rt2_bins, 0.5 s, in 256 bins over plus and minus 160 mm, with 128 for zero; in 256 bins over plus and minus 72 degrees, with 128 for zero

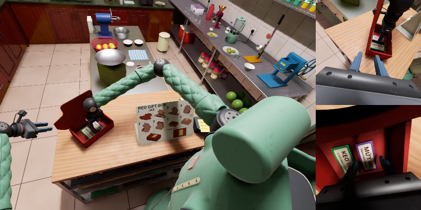R 818 -140 50, 0 0 -100, -19 -98 0, 62. L 940 80 204, -15 -73 -67, -99 17 3, 36. Base. Camera 257 257 1006, 21 -63 -75, -88 -45 13

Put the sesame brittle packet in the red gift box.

0 116 90 179 128 128 127 111 129 128 130 127 127 126 172 128 128 128
